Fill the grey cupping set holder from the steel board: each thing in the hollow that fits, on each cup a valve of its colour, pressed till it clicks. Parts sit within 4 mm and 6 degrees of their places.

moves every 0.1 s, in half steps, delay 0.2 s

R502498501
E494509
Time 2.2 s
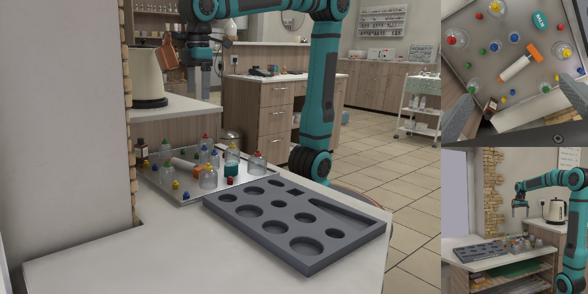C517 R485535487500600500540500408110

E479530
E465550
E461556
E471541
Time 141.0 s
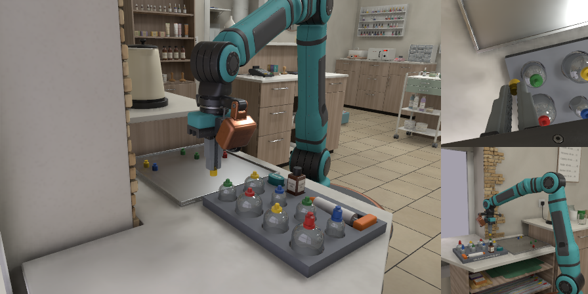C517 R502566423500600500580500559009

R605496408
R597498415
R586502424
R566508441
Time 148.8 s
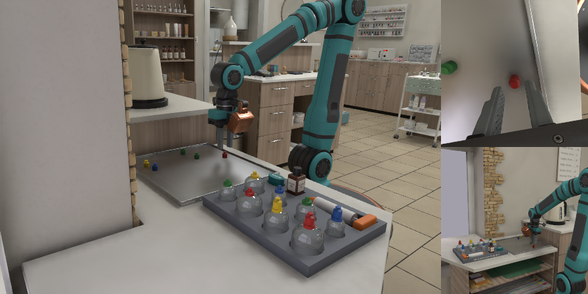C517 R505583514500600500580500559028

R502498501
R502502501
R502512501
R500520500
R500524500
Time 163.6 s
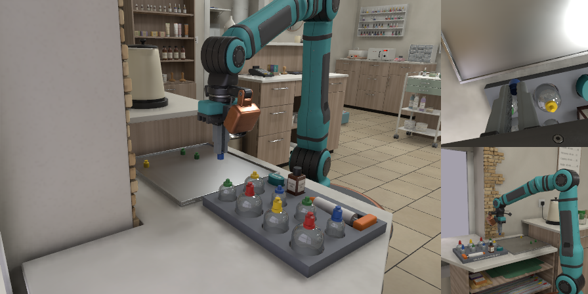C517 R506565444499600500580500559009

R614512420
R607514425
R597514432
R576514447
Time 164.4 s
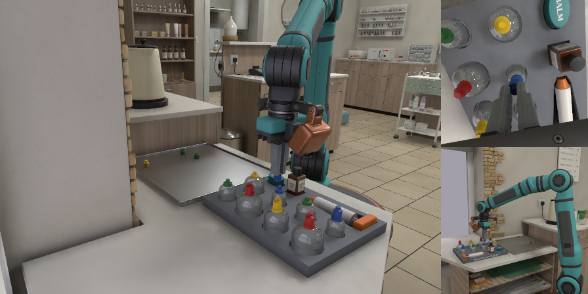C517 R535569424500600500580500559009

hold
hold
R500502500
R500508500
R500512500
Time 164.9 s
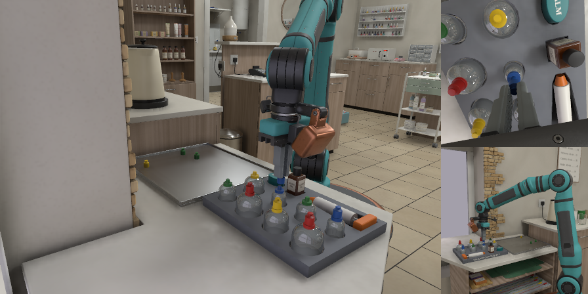C517 R536570423500600500580500559009

R500516503
R500520503
R500526503
R502528501
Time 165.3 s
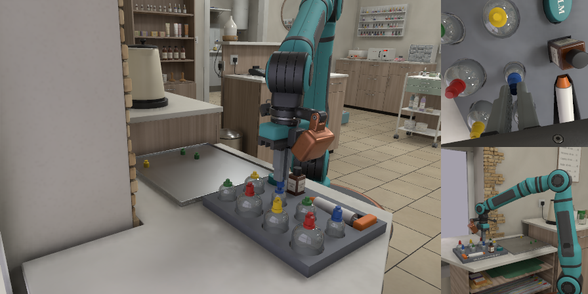C517 R536573423500600500580500559009

R502528501
R502530501
hold
hold
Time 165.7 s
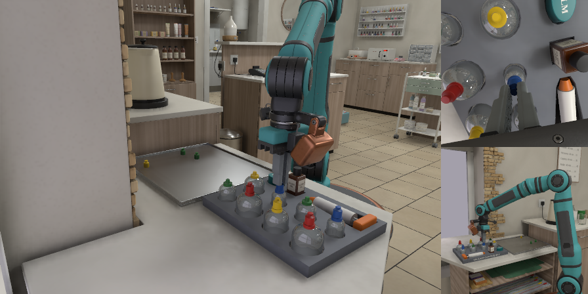C517 R536574423500600500580500559009

hold
R502514501
R502502501
R502494501
R502488501
R502486504
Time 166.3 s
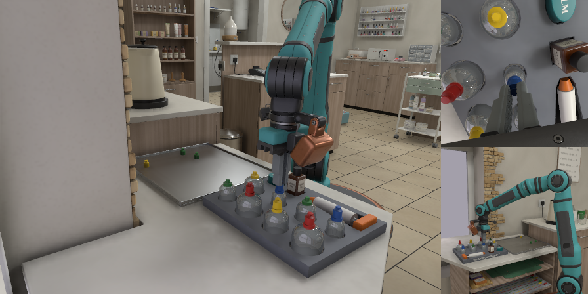C517 R535574423500600500580500559009

R502488504
hold
hold
hold
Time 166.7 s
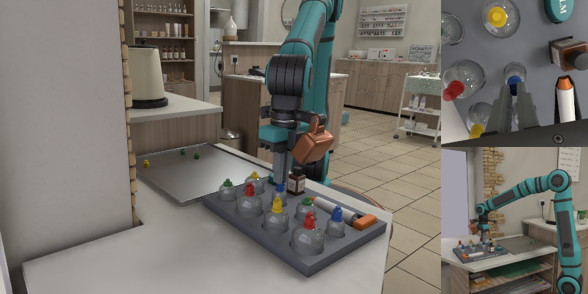C517 R536573423500600500580500559009

R500502503
R500506503
hold
R502502501500500500514
hold
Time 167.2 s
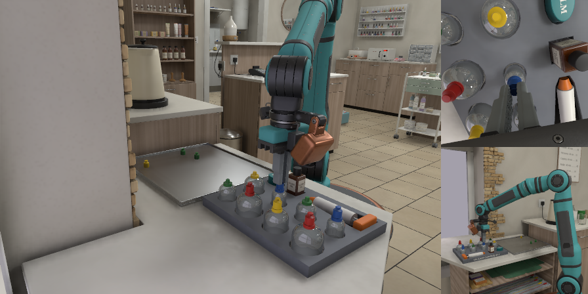C517 R536574423500600500580500559009

hold
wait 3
R500476503
R496456509
R482442534500502500500
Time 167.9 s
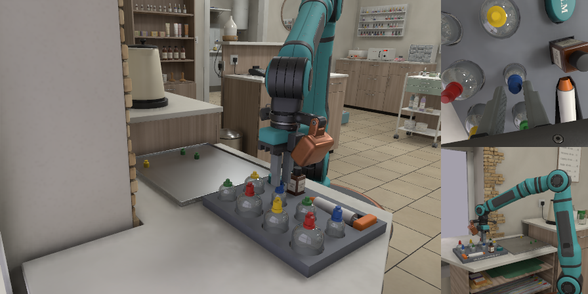C517 R536574423500600500580500559023

R462444564
R444460596500504500500
R432476614499504502505
R427490625500504500500
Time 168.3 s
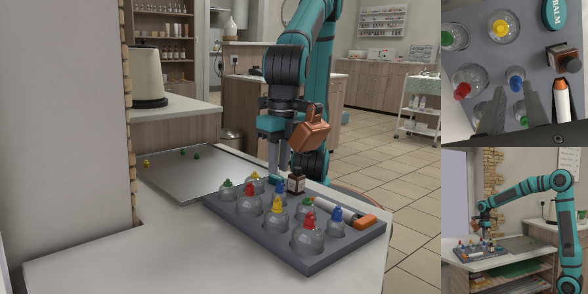C517 R532566429500600500581500559023

R425494626500504500500
R425498628502504501500
R424498630502504501500
R423500629502504501500
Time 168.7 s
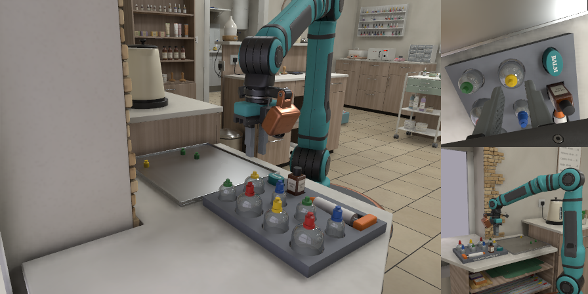C517 R520564448501600499582500557028

R424502630502506501500
R423508629
R424514630501504503500
R425524627501504503500
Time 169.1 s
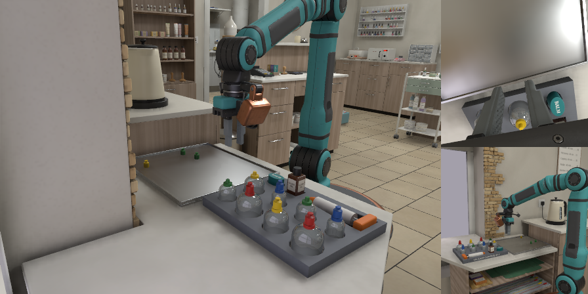C517 R509564466501600499583500555028

R426534626502504501500
R426544624502504501500
R427548620502504501500
R434550610502504501500
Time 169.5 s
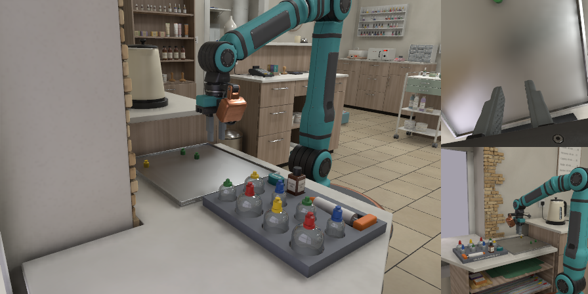C517 R495569489501600499585500553028

R444550595502504501500
R461550570
R476546541
R488532521
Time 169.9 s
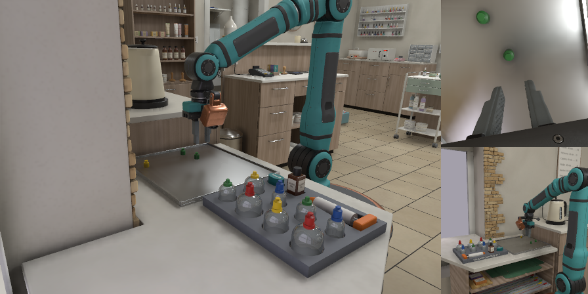C517 R485577507501600499586500551028

hold
hold
hold
hold
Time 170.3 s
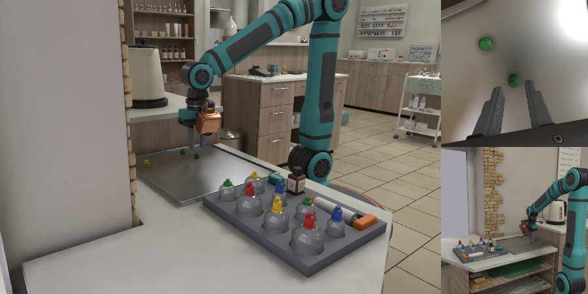C517 R482582510500600500586500551028

R500510500
R500518500
R500524500
R502522501
R502514501
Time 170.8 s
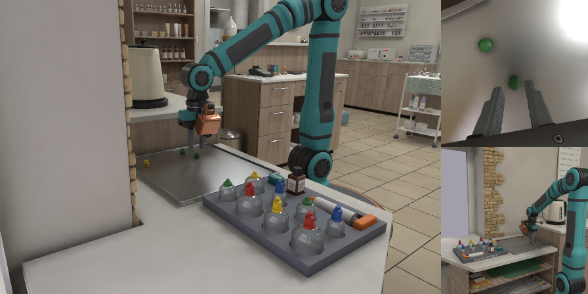C517 R482584510500600500586500551028

hold
hold
R503498499500500500472
hold
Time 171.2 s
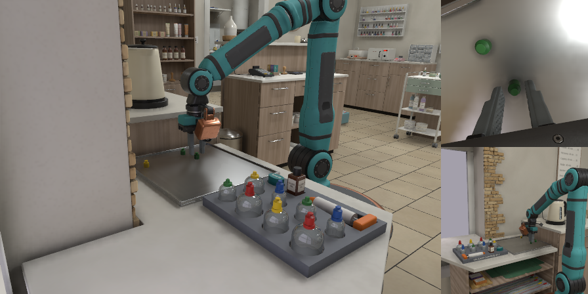C517 R482587510500600500586500551028

hold
hold
hold
hold
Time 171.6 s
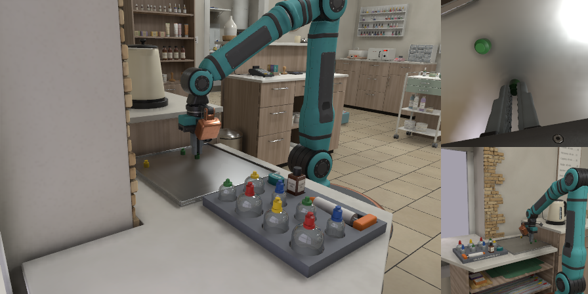C517 R482587510500600500586500551009

R504480498
R508460491
R522442466
R539434442
R553432417
R564432403
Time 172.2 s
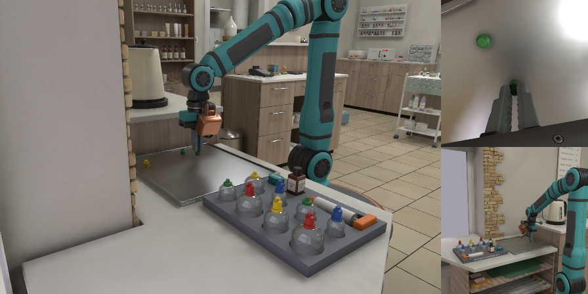C517 R484581507500600500586500551009

R568436396
R570442393
R574450390
R573460387
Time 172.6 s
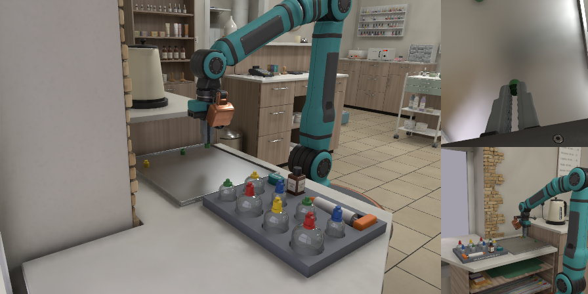C517 R494570492500600500586500551009

R577472385
R576482382
R578492383
R576496382
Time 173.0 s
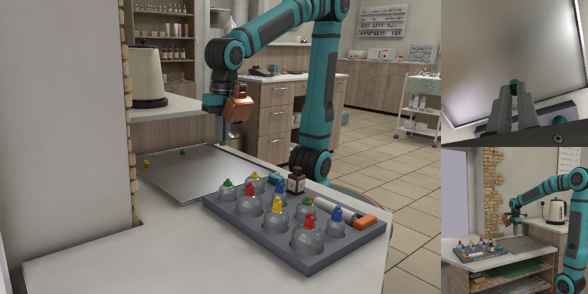C517 R506564473500600501586500550009

R578498383
R577498380
R577498381
R579498381
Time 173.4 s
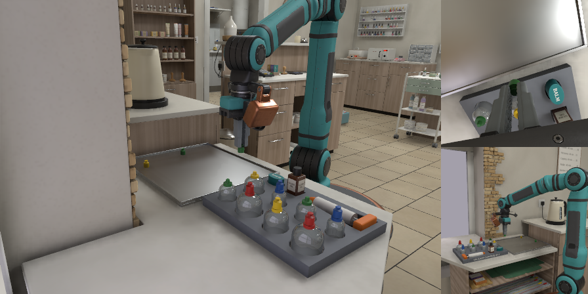C517 R518564454500600501586500551009

R578500383
R578500383
R576504382
R575506384
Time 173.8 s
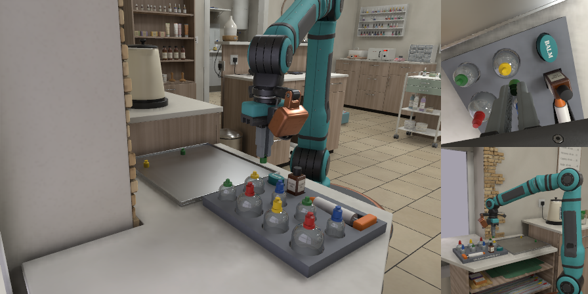C517 R529564437500600500586500551009

R570510393
R563514405
R547520428
R531522451
